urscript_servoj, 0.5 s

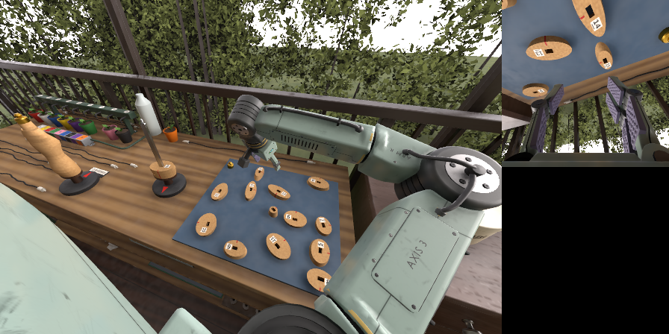R joints 25 108 -76 120 82 -97 107, 659 242 124, 51 -2 -86, 19 98 9, 67. Torso joints 568. Base. Camera 228 44 506, 64 40 -66, 53 -85 0
servoj([0.4395, 1.8810, -1.3233, 2.0910, 1.4336, -1.6967, 1.8733])
rq_move(113)
set_torso([0.568])
set_base([0.000, 0.000, 0.0000])

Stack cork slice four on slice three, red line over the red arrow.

servoj([0.4063, 1.9255, -1.4623, 1.8558, 1.5169, -1.9043, 2.3758])
set_base([0.000, 0.000, -0.0001])
